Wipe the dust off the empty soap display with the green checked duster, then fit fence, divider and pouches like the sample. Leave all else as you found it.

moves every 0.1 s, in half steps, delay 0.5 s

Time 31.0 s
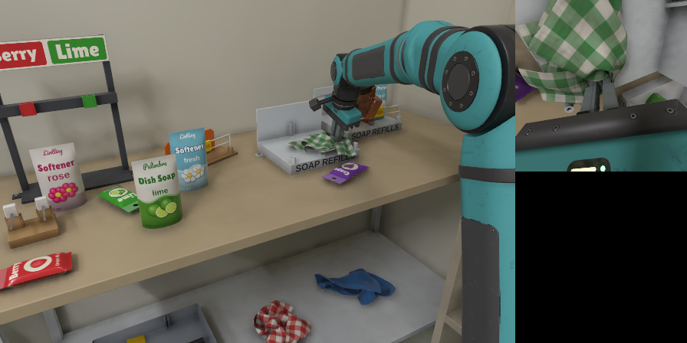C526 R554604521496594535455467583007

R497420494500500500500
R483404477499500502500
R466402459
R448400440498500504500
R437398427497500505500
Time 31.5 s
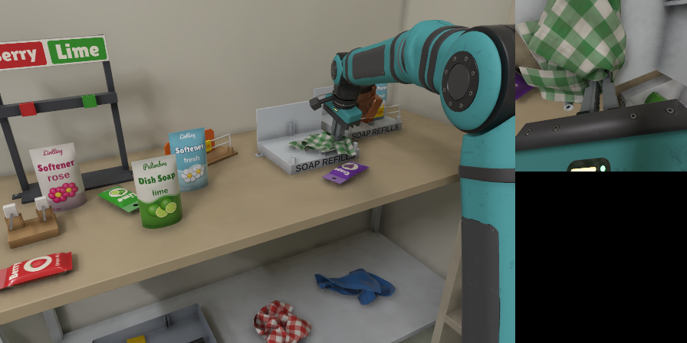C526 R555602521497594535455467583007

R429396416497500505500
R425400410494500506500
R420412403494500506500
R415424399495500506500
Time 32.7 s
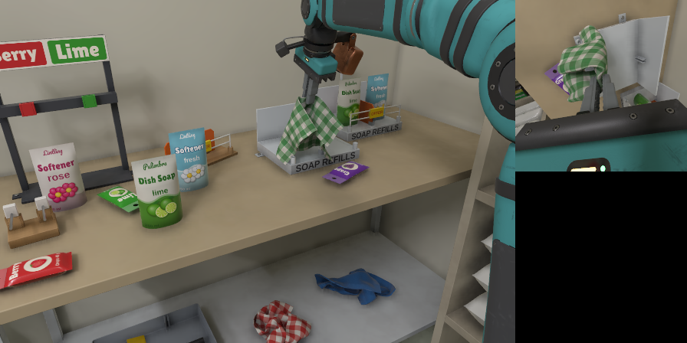C526 R526564488491595531457468585007

R427506413497500505500
R417514401497500505500
R416530399496500507500
R420546403
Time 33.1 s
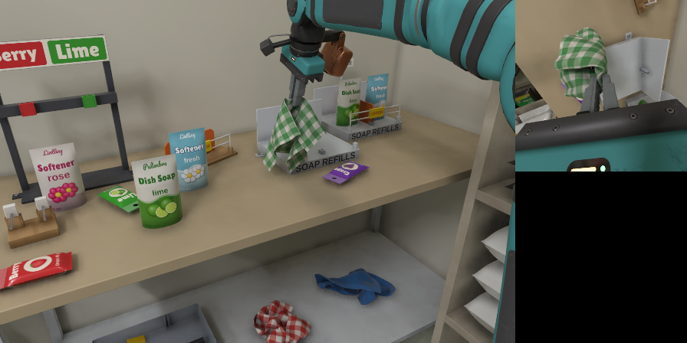C526 R518564479490595530458469585007

R433562419496500505500
R448572437
R468590460
R483608479
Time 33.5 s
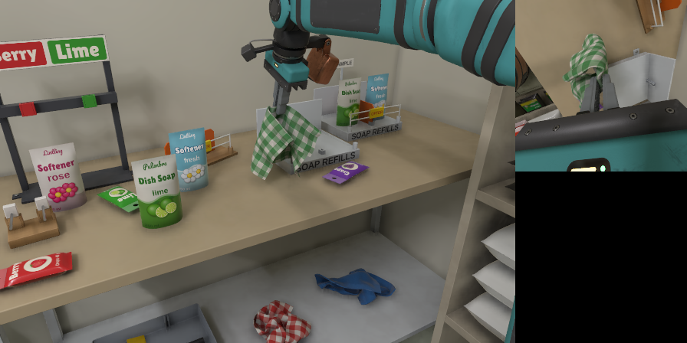C526 R506566465487595528459469586007

R496622489499500502500
R500628496
R502620496
R502604496
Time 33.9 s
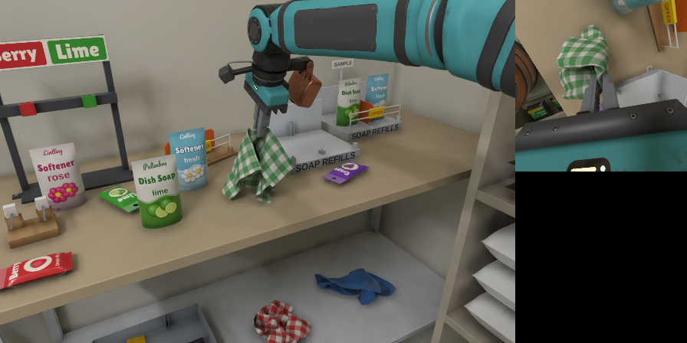C526 R497577454486595527459470586007

R501582498
R501558498
R503534499
hold
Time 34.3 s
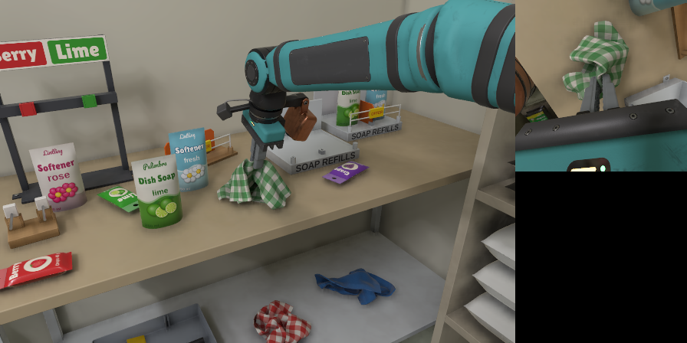C526 R496596453485595526459470586007

hold
R501500498
hold
hold
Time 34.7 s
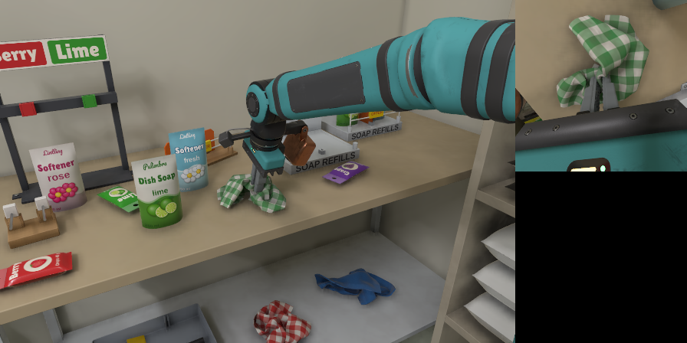C526 R496608453485595526459470586007

hold
R501496498500500500528
hold
hold
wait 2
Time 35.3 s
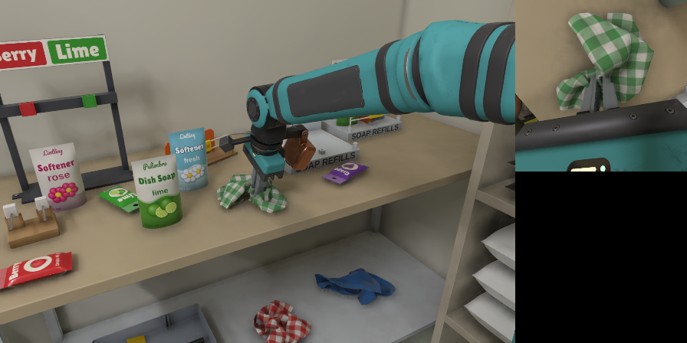C526 R496608453485595526459470586007

hold
R501486498
R501472498
R500450500
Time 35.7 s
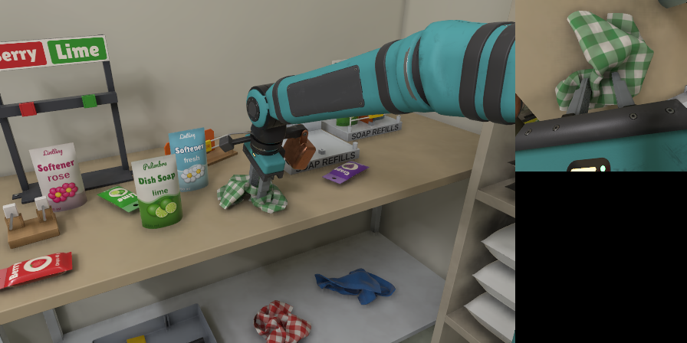C526 R496608453485595526459470586035

R497434505501498498500
R486432520498494495500
R473436538499490488500
R455440560495486482500
R442438578497484476500
R431444594496482473500
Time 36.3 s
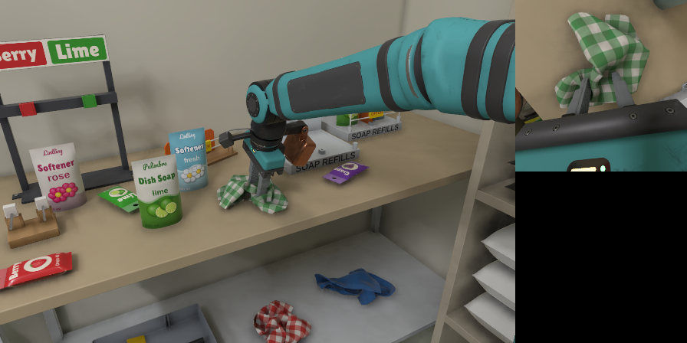C526 R496604453485595526459470586035

R426454603496482470500
R424466603496482472500
R426478600499482473500
R440486585501486478500
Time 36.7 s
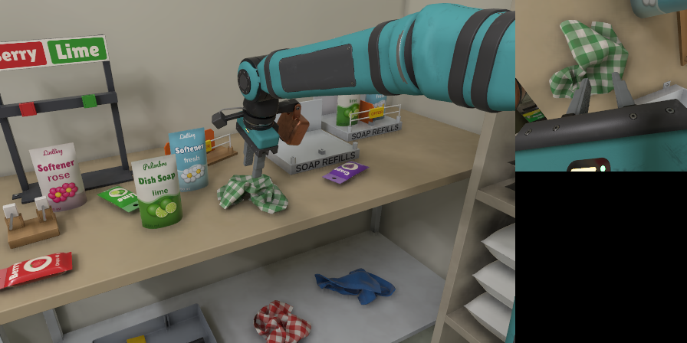C526 R492594460490596524453474584035

R453492565500488483500
R465494551500492487500
R467496546502492488500
R459498557502492486500
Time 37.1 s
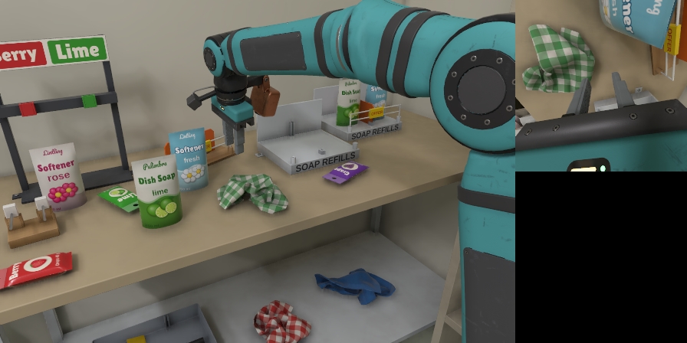C526 R479587477504598522440485579035

R449498572502490483500
R445502580502490480500
R447502576501490482500
R461504556502492486500
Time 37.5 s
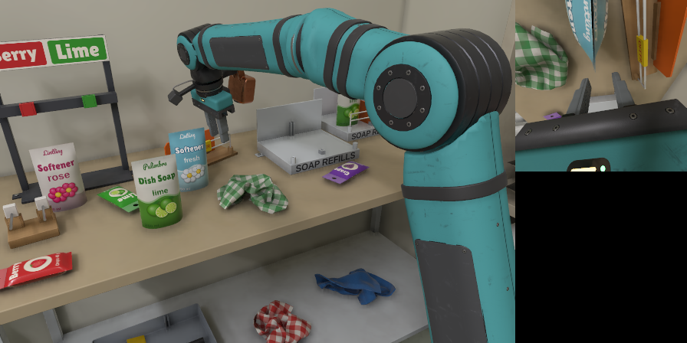C526 R472586486511597522435490576035

R474508539501494490500
R487516521
R494522511
R499520504
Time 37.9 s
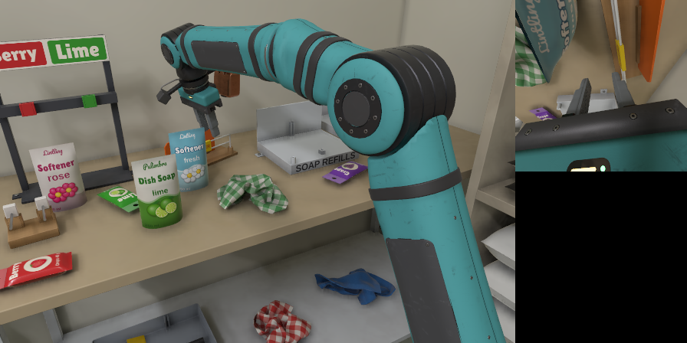C526 R464586497519595523431496572035

R501510501501500499500
hold
hold
hold
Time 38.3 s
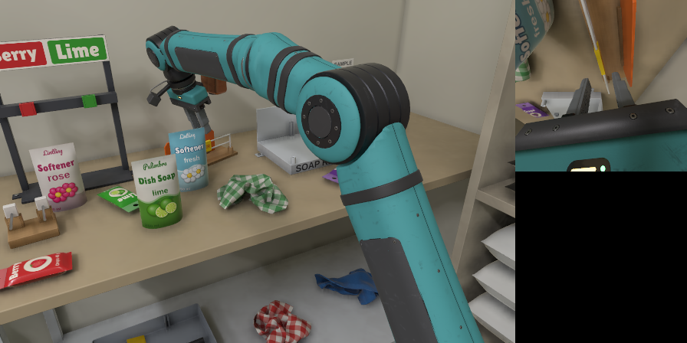C526 R460588503523594524428500570035

hold
hold
hold
R504496499
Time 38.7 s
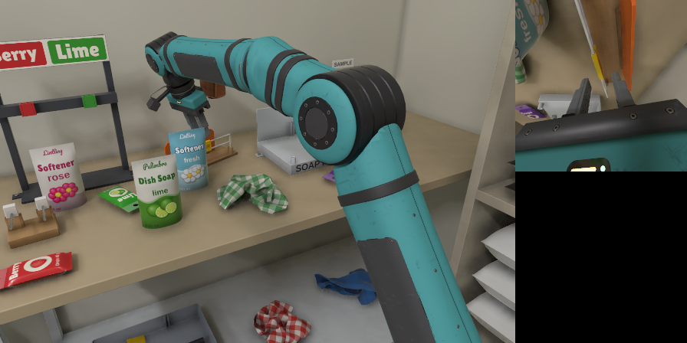C526 R460590504524594525428500570035

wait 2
R503504497
R504514496
R504528496
R504540496499500501500
R503546497
R504546499
R503540500
R503532500
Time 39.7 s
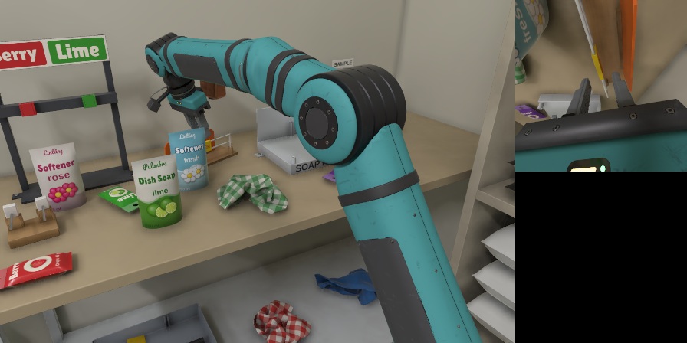C526 R460591504524594525428500570035

hold
R503508497
hold
hold
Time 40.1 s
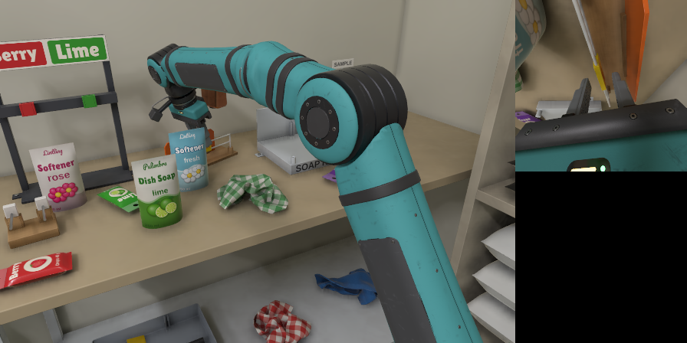C526 R460599503524594524428500570035

R501498499
hold
hold
hold
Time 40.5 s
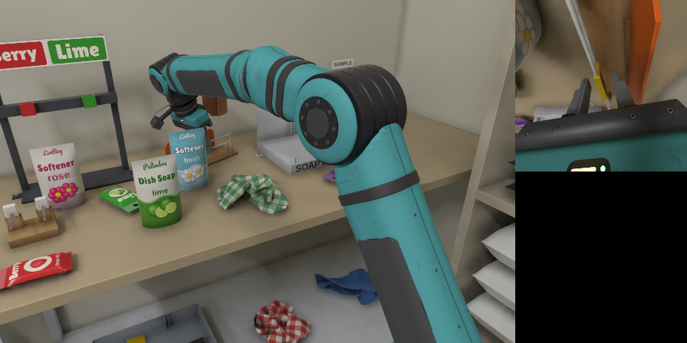C526 R460602503524594524428500570035

R503496500500500500465
hold
hold
hold
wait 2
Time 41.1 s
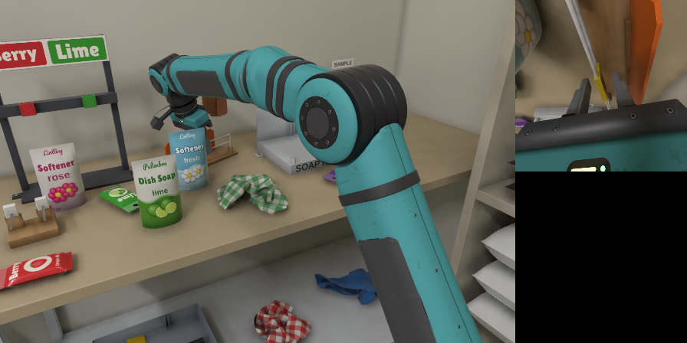C526 R460602503524594524428500570035

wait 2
R503484497
R503470497
R504448499
R510432499
R528418498500504500500
R551410495500508500500
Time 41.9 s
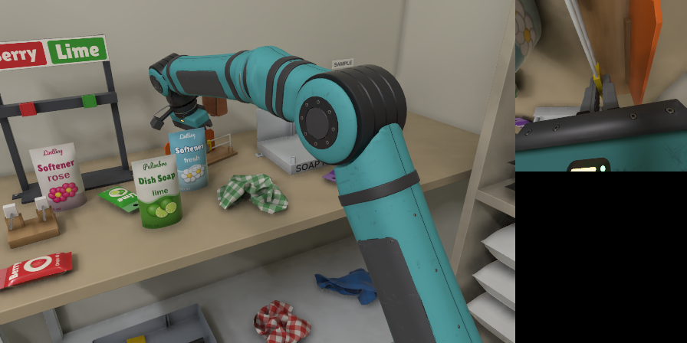C526 R460602503524594524428500570007

R581414494500512500500
R603422493500514500500
R624440492500516500500
R636456492500516500500
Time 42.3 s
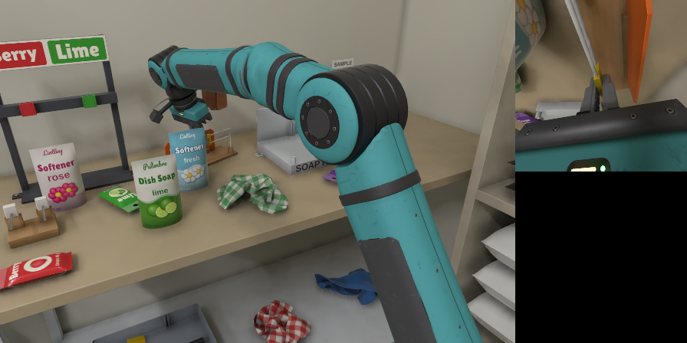C526 R461595503524594524428500570007

R640470490500516500500
R636482492501514498500
R614488492501512498500
R591494494501510498500
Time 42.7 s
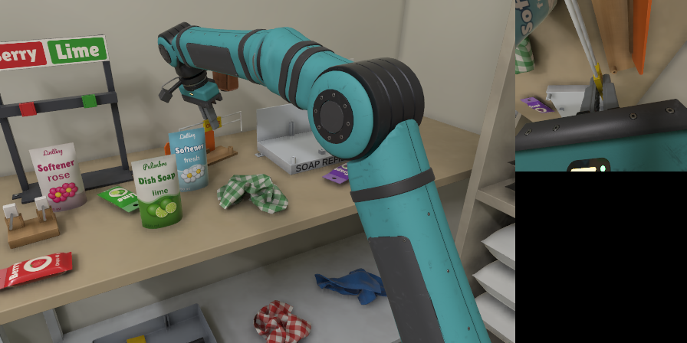C526 R472582503525594523433500574007

R572496494500508500500
R565496496500508500500
R581498494500508500500
R601500492500510500500
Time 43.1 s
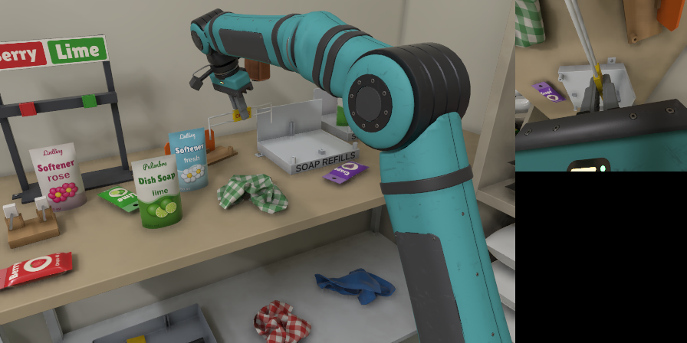C526 R493578502527594521439500579007

R622504492500512500500
R634506490500514500500
R637516490500516500500
R630526491501516498500
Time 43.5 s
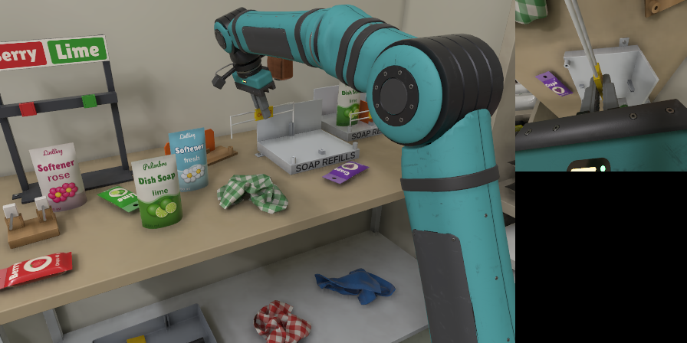C526 R505578501528594520443500582007

R616538492501514498500
R596548492501512498500
R567548493
R539542495
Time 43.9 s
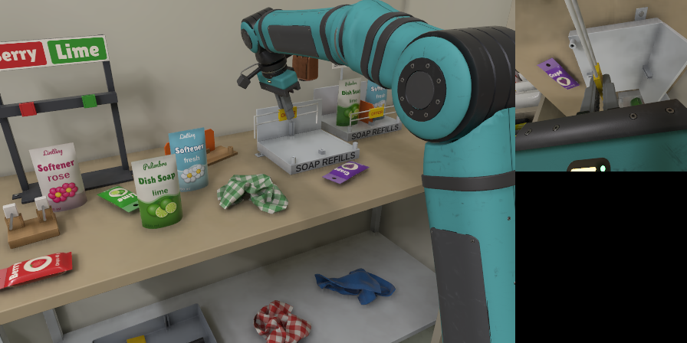C526 R524579500528594518448499586007

R518528495
hold
hold
R501498498
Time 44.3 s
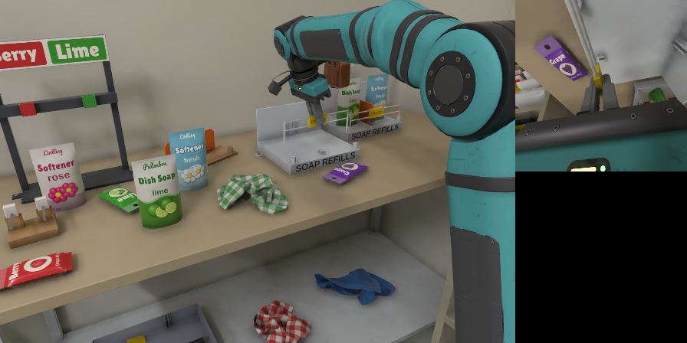C526 R541585499530594516455499589007

hold
hold
hold
hold
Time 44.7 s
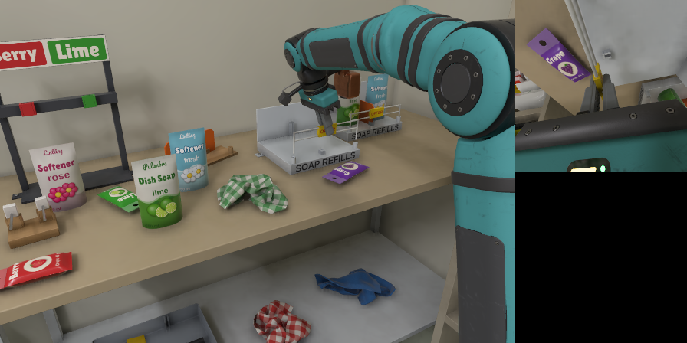C526 R545590499531594515456500590007

R496496498
hold
hold
R499498497
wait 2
R499502497
R499506497
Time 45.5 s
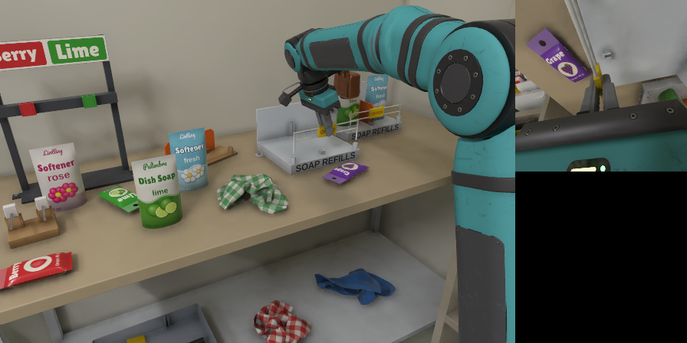C526 R545590499531594515456500590007

R499510497
R499514497
R501518498
R501522498
R501524498
R499522497
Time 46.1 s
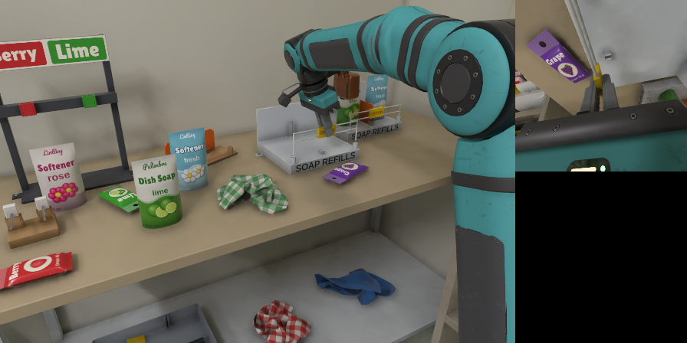C526 R544591499531594515456500590007

R499514497
R499508497
hold
hold
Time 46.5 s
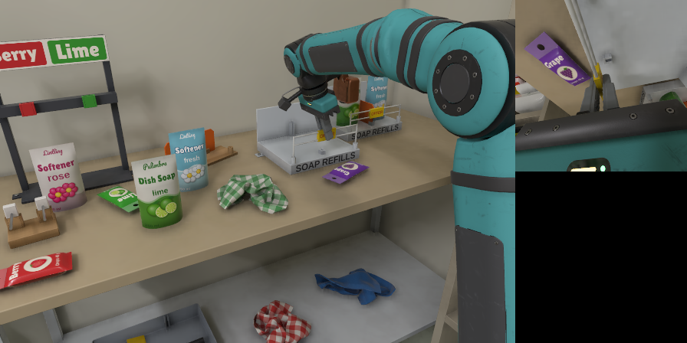C526 R545594499530594515456500590007

R501502498498500499528
hold
hold
hold
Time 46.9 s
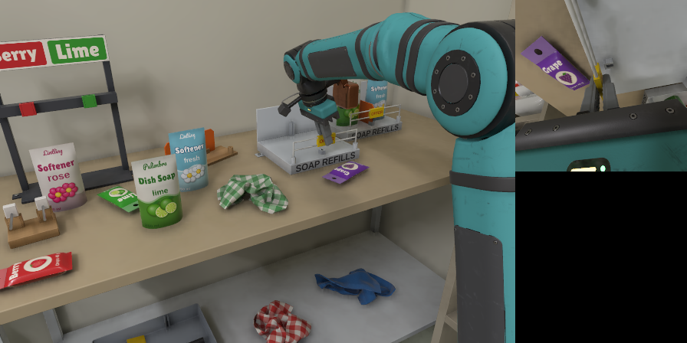C526 R544597499531594516456499590007

hold
hold
R499498497
hold
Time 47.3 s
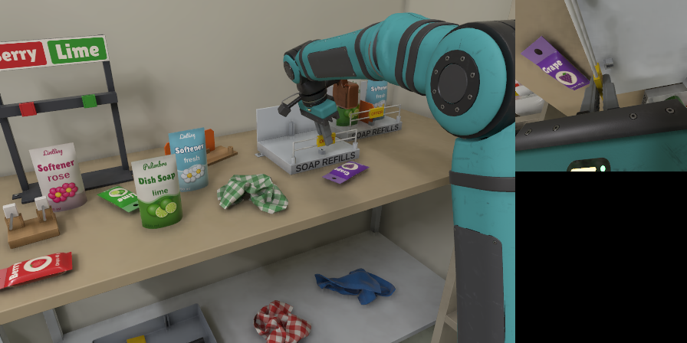C526 R544597499531594515456500590007

hold
hold
R501484498
R501470498
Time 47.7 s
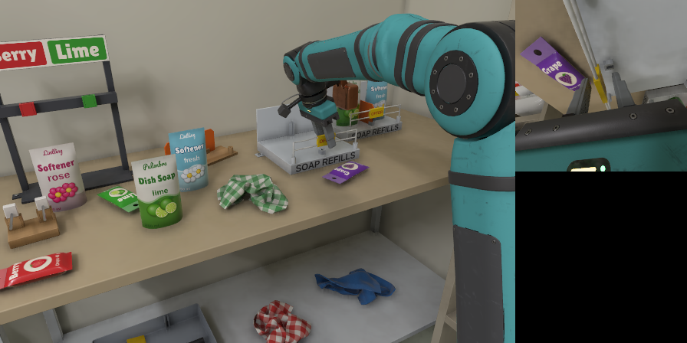C526 R544598499531594515456500590035

R501446498
R496430498
R487428500502498501500
R472438502500496500500
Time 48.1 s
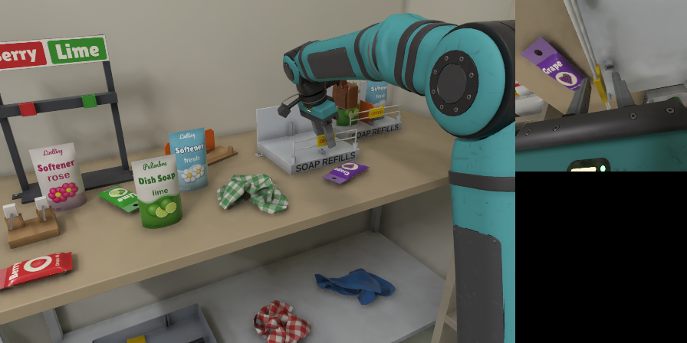C526 R544597499531594515456500590035

R445456507500494500500
R417470510500490500500
R389482515500488500500
R369486517500486500500
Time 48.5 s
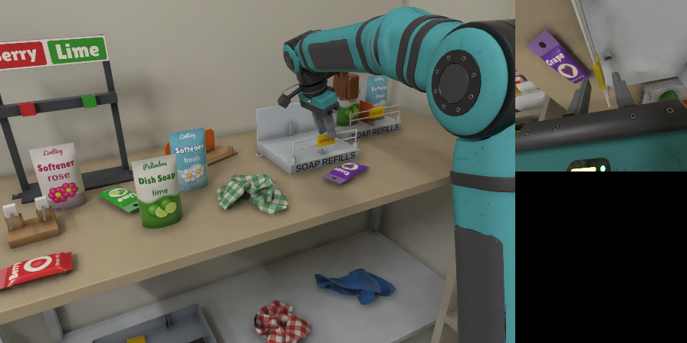C526 R544588499531594515456500590035

R360492519500486500500
R356494519500486500500
R361496518499486502500
R375496516501486503500
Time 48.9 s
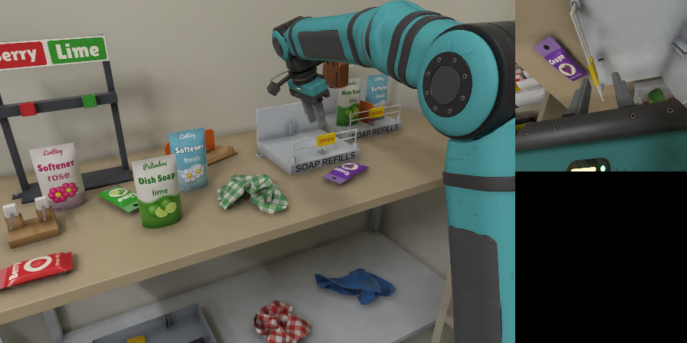C526 R531582501530594517451500587035

R400498514
R424496509502492501500
R434498507500494500500
R431496507500492500500
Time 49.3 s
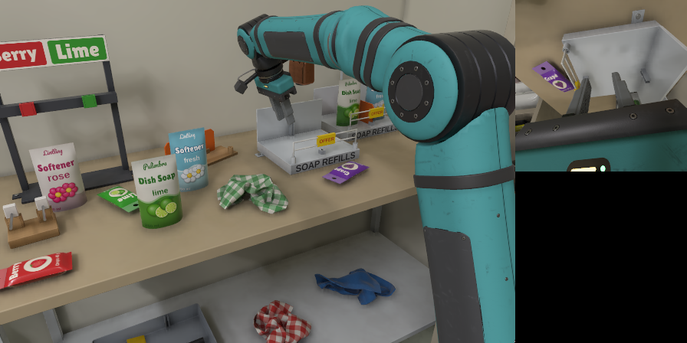C526 R511582504529594518446501584035

R410498512500490500500
R388500517500488500500
R371500518500488500500
R363500519500486500500
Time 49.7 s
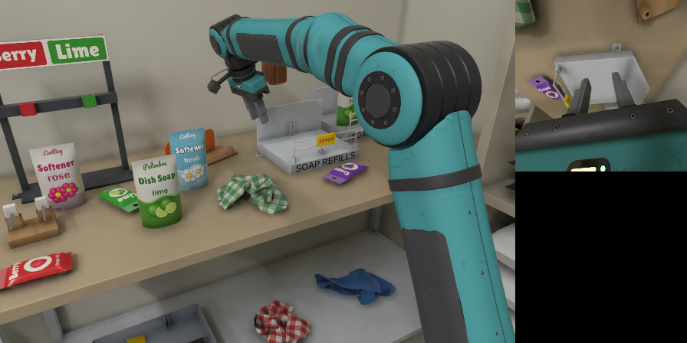C526 R497582506528594520441500581035

R361500519502486501500
R365502517500486503500
R383504515500488503500
R404506513500490500500
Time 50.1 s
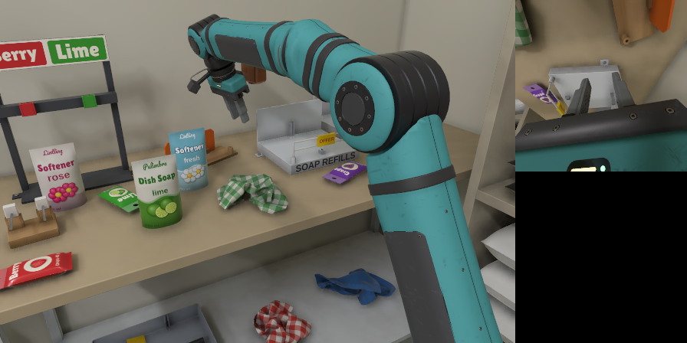C526 R481582508527594521437501578035

R434510509500492500500
R458516506
R480524503
R490528501
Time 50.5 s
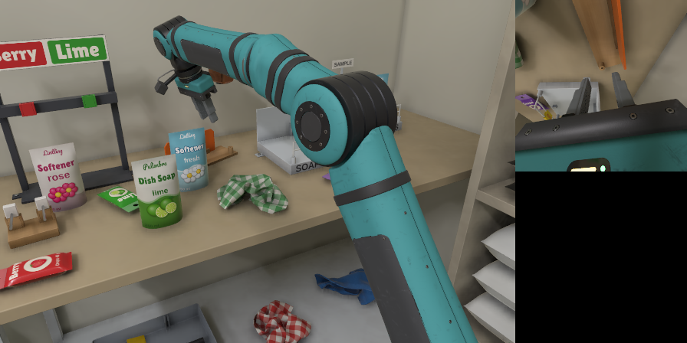C526 R460582511525594523431500573035

R496522499
hold
hold
hold
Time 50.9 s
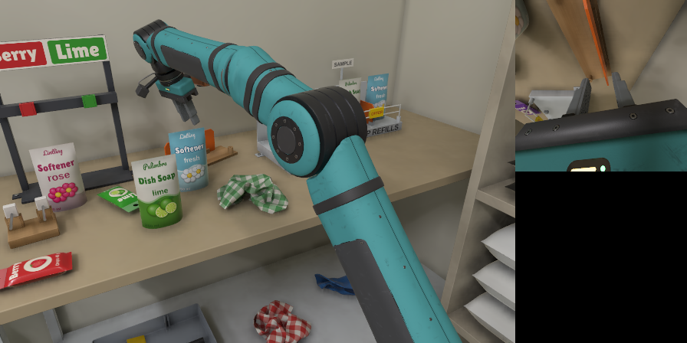C526 R451586513524594524429500570035

hold
hold
hold
R506498500
